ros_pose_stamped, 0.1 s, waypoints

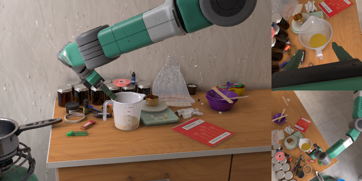R 528 219 159, 16 -65 -74, -97 -25 0, 90. Base. Camera -719 329 630, 92 -16 -35, -17 -99 2
pose: {position: {x: 0.5280, y: 0.2191, z: 0.1590}, orientation: {x: 0.737, y: -0.573, z: 0.282, w: 0.222}}
gripper: {position: 0.0898}
base: {forward: 0.0000, left: 0.0000, turn_left: 0.000}

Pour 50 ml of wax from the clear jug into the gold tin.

pose: {position: {x: 0.5254, y: 0.2257, z: 0.1271}, orientation: {x: 0.736, y: -0.574, z: 0.285, w: 0.220}}
gripper: {position: 0.0665}
base: {forward: -0.0001, left: 0.0006, turn_left: 0.000}
